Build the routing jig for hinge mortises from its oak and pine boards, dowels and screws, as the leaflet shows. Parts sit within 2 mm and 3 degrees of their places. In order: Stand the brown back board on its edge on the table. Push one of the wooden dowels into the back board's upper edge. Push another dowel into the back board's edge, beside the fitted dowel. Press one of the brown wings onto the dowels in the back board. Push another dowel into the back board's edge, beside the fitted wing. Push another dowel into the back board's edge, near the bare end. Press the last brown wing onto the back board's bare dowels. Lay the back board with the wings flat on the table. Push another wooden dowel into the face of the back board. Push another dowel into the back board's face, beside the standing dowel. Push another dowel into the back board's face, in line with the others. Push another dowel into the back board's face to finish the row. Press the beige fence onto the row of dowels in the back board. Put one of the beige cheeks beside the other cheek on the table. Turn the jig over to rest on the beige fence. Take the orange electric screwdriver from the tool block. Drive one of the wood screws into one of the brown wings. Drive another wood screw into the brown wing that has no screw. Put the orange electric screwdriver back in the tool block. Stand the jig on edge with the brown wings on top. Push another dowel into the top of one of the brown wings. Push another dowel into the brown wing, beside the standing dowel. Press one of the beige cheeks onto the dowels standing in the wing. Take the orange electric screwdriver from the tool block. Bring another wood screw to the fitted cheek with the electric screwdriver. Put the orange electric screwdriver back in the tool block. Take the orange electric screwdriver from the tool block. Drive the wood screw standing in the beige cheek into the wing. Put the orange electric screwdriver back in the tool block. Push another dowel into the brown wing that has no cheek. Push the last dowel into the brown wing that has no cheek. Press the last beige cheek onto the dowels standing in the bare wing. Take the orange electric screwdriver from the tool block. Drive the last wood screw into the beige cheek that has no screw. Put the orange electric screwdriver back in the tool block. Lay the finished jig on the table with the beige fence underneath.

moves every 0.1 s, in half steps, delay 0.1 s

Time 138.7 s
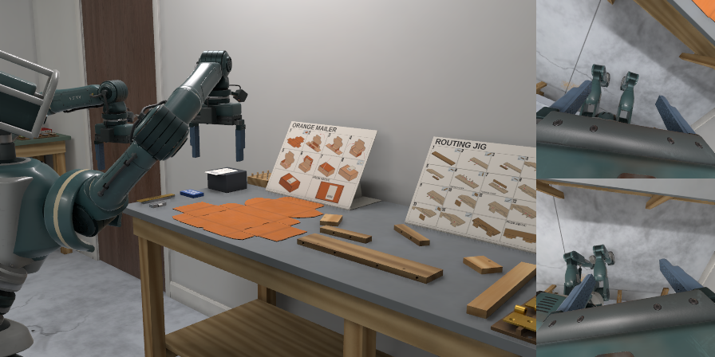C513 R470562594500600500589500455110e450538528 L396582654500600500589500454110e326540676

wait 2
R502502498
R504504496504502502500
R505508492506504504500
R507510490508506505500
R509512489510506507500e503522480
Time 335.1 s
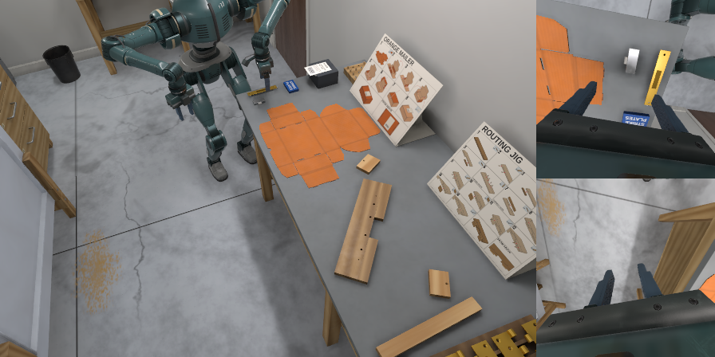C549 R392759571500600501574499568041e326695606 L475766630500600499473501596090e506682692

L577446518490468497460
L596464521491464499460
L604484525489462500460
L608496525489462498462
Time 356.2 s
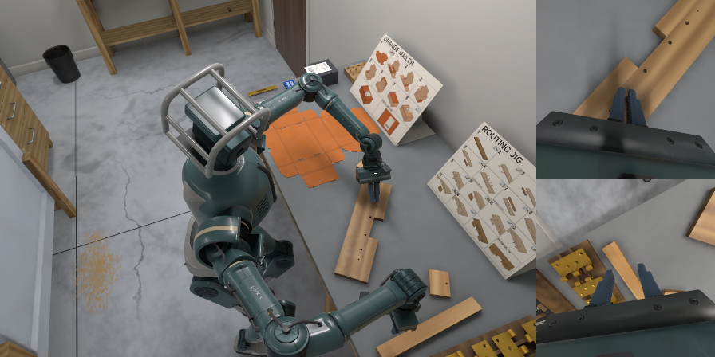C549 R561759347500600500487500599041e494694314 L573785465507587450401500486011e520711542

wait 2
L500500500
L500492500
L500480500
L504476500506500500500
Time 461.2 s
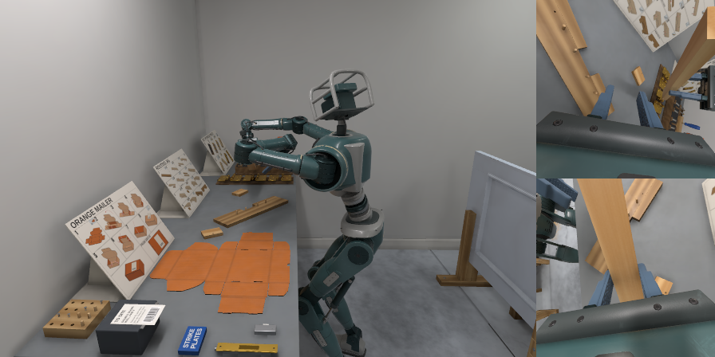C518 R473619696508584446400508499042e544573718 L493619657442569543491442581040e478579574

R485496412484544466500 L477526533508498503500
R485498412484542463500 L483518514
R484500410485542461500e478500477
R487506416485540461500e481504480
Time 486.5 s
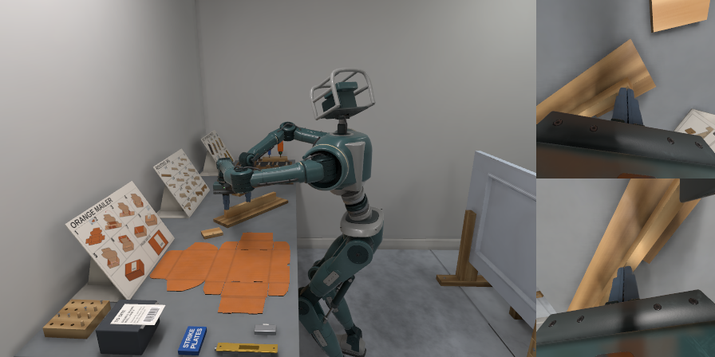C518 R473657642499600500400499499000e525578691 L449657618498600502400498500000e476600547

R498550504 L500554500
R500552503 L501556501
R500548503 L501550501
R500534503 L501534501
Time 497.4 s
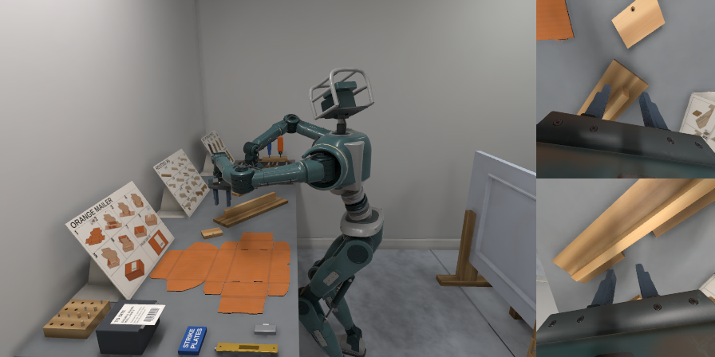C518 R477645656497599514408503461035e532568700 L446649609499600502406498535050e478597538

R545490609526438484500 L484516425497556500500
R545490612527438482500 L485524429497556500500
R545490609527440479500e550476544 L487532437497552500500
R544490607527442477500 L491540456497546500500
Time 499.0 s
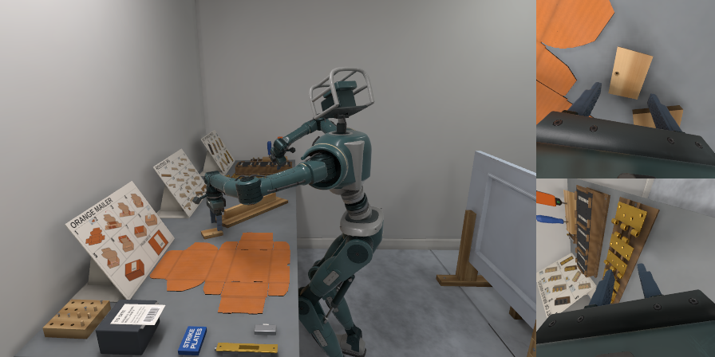C518 R511637739490571569547565440040e576572737 L442664585500600501456499590080e484601523

hold
Re501508499 L499518499497504500500e499514501
L497534497
L499542499497504500500
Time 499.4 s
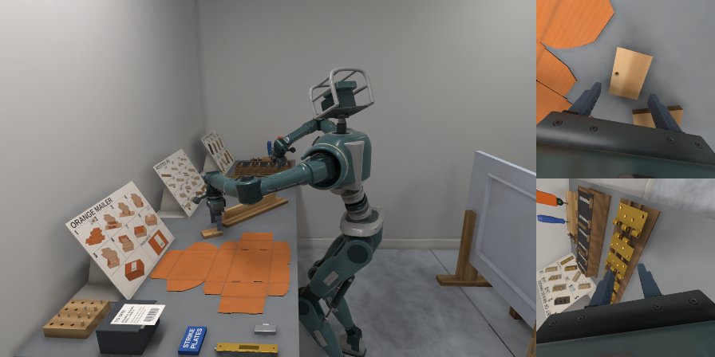C518 R511637739490571570547565440040e576573737 L442665585500600500457500590080e484602523

L499534499
R500500500 L500522500
hold
hold
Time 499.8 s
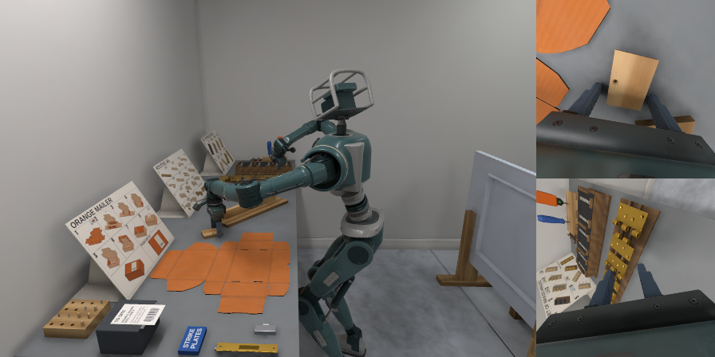C518 R511636739490571570547565440040e577573737 L441672585500600499458501591080e484605524

L500500500500500500460
L500500500500500500460
L500500500500500500460
L500500500500500500460
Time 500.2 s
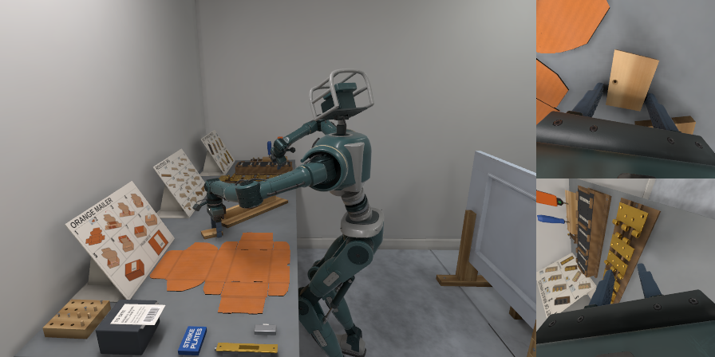C518 R511636739490571570547565440040e577573737 L441672585500600499458501591068e484605524

L500500500500500500460
L500500500500500500490
L500500500500500500490
L500500500500500500490
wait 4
L500474500
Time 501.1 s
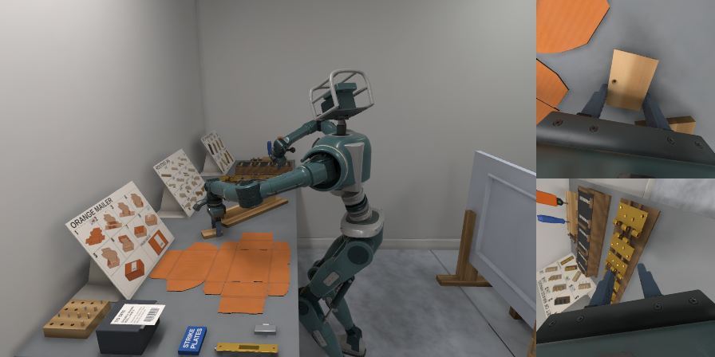C518 R511636739490571570547565440040e577573737 L441672585500600499458501591057e484605524

L500450500
L500442500
L500452500
L500470500
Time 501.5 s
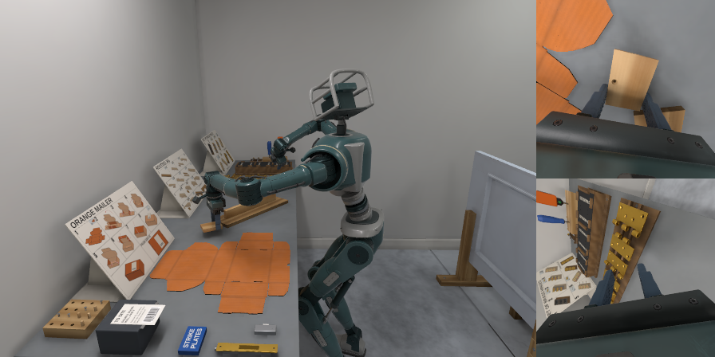C518 R511636739490571570547565440040e577573737 L441663585499600499458501591057e484602524

hold
hold
hold
R500496500 L500496500
R500482500e500484500 L500482500e501480499
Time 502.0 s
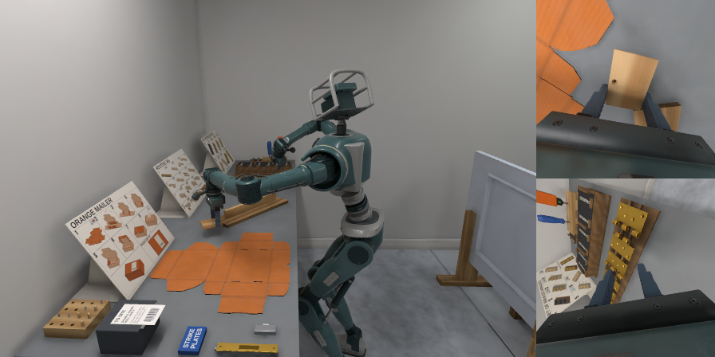C518 R511636739490571570547565440040e577573737 L441660585500600499458501591057e484601523

R500464500e500466500 L500464500e501464499
R500452500e500454500 L500452500e501454499
R500450500e501454499 L500450500e501454499
R500456500e501458499 L500456500e501458499
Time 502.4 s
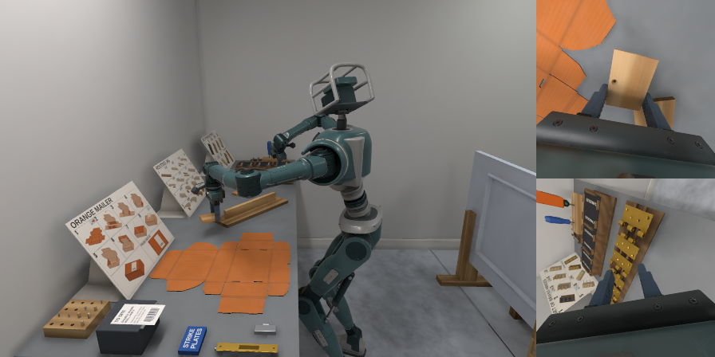C518 R511628739490571570547565440040e577567737 L441652585500600499458501591057e484595523

R500464500e500464500 L500462500e501464499
R500474500e496466501 L500472500e501466499
Le501478499
R500498500
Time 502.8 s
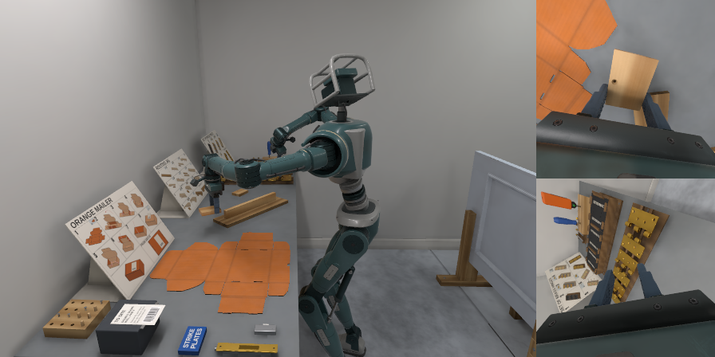C518 R511622739490571570547565440040e577559737 L441645585500600499458501591057e484587523

hold
hold
hold
hold
B499496502
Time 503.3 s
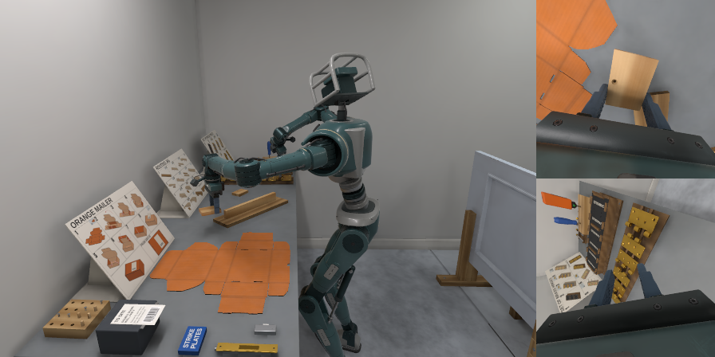C518 R511621739490571570547565440040e577558737 L441645585500600499458501591057e484586523

B498491505
B497485508
B495479510
B494474512
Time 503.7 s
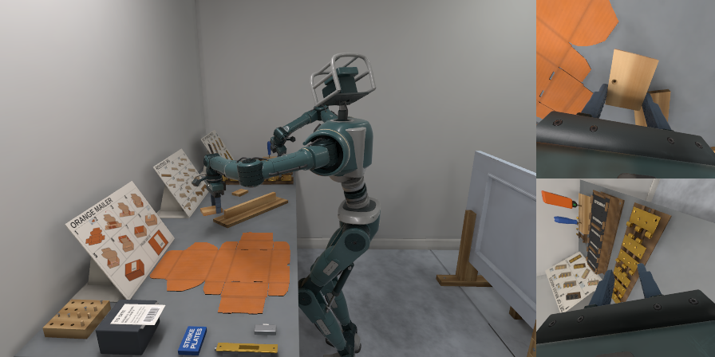C518 R511621740490571570547565441040e577558740 L443645585500600499457501591057e487586525

B494470515
B493468516
B493465517
B492463518
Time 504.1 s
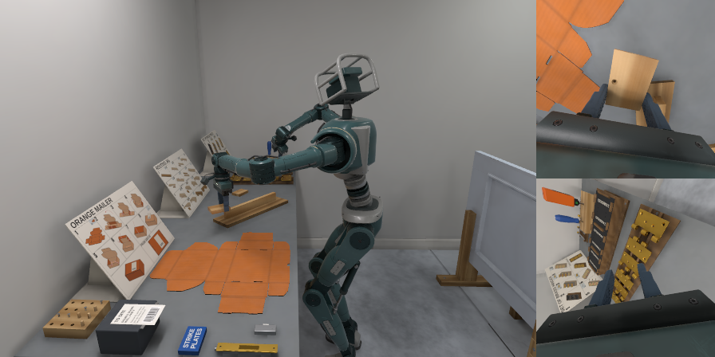C518 R512621747487571569550565442040e578558750 L450645589500600499454501589057e497586531

B492462519
B492463519
B493465518
B493467516
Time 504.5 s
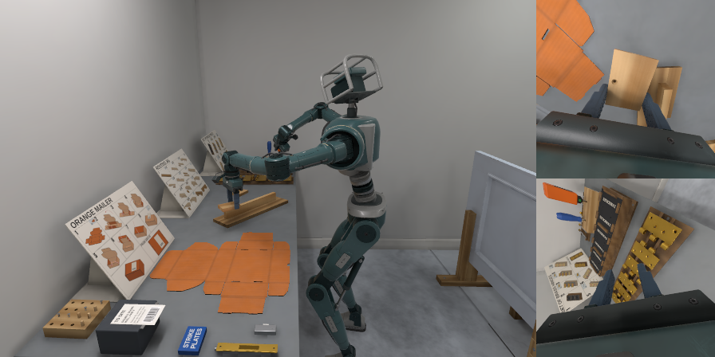C518 R514621757483571568553565446040e580558762 L462645596500600499449501586057e511586540

B494471515
B495475513
B496479511
B496484508
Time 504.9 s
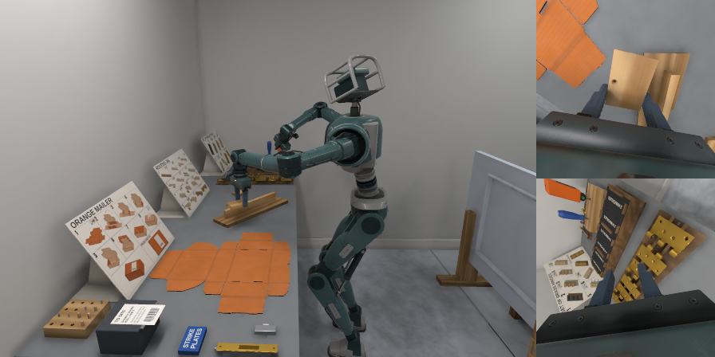C518 R515621764480571567555565448040e580558773 L470645601500600499445501583057e521586547

B497490505
B499495502
B501496502
B502493504
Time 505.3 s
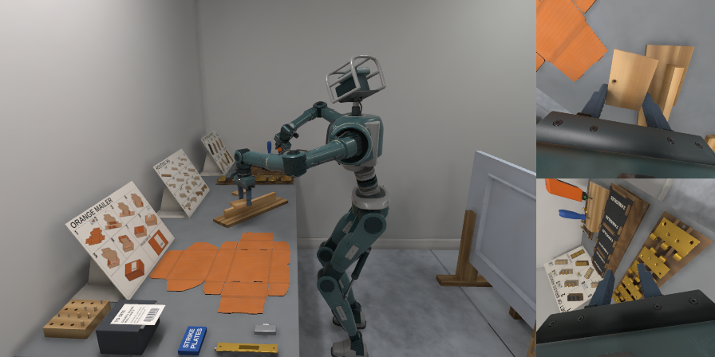C518 R515621767479571567556565449040e580558777 L473645604500600499444501583057e525586550

B503486507
B505479511
B507474514
B508471516
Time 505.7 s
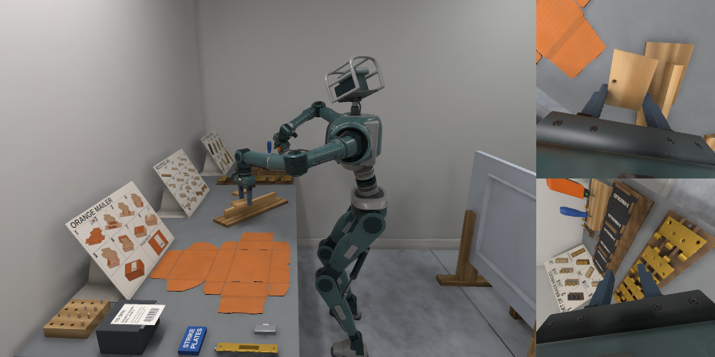C518 R513621770477571567557565450040e578558782 L474645606500600499442501581057e527586554

B509467517
B509465519
B509464519
B510464519
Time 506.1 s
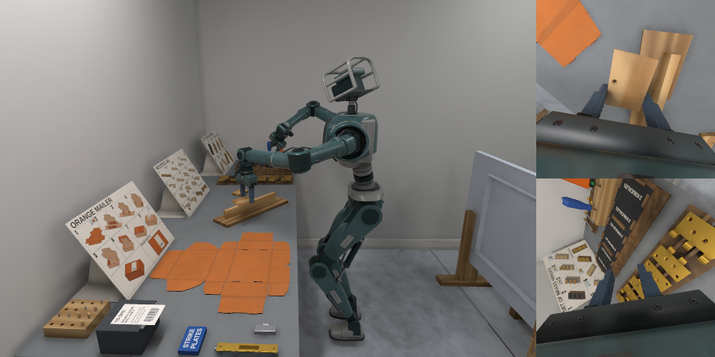C518 R506621779474571565560565453040e570558794 L475645613500600499438501578057e531586564

B510465519
B509468518
B508470516
B506475513
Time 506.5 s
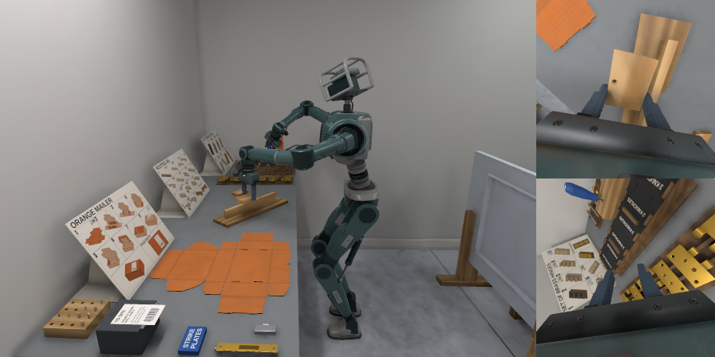C518 R498622789471571564562565456040e562558806 L477645621500600499434501575057e535586575

B505480511
B504486508
B502491505
hold
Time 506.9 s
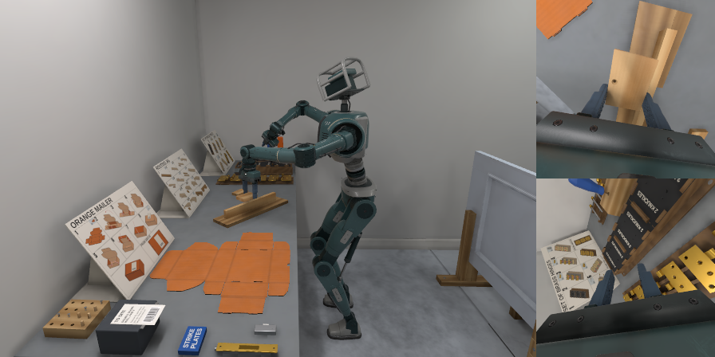C518 R493621794468571563564565458040e556558814 L477645626500600499431501573057e537586581

hold
hold
hold
hold
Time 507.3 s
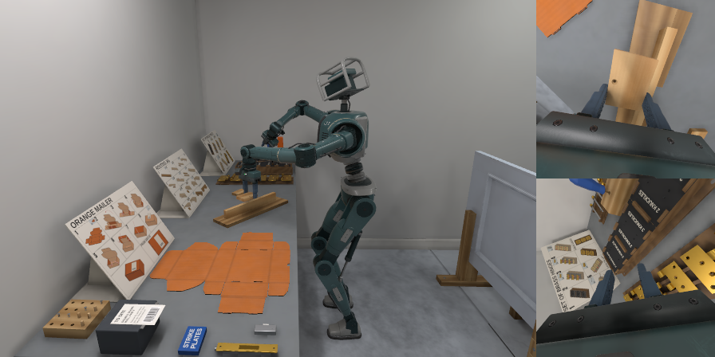C518 R493621794468571563564565459040e556558815 L478645626500600499431501572057e538586582

hold
hold
L491506522500506500500
L483512546500510500500
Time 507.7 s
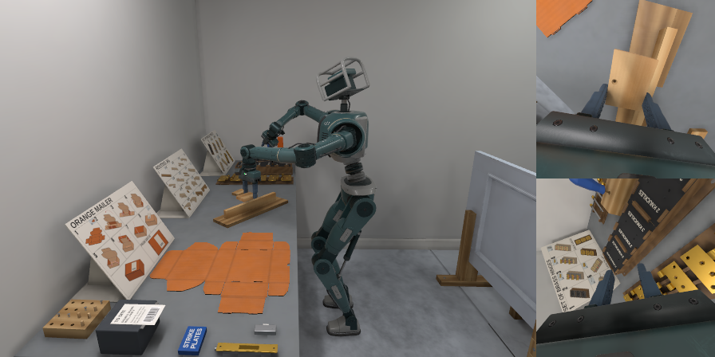C518 R493621794468571563564565459040e556558815 L477645626500600499431501573057e538586582

L476518570500516500500
L471520583500518500500
L468522591500520500500
L466524595501522501500
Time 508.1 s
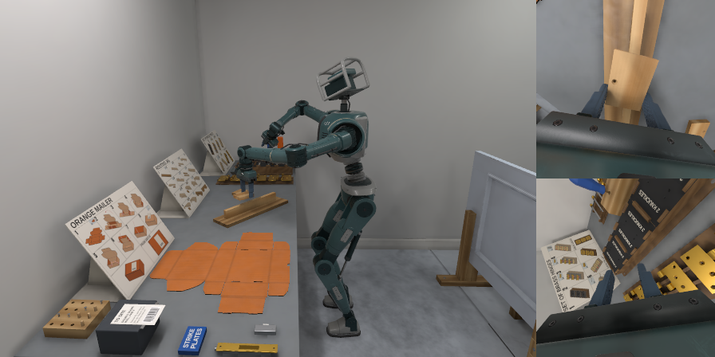C518 R493621794468571563564565459040e556558815 L472649642501600499440501580057e530588591

L468524594501522501500
L466522593501522501500
L465522594501522501500
L466524595501520501500
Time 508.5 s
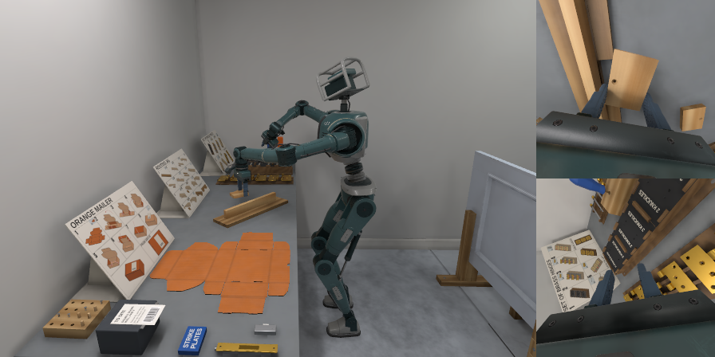C518 R493621794468571563564565459040e556558815 L465654662500600500454500589057e520591608

L468530591500520500500
L471536586499520501500
L477550563500520503500
L486562538501516501500
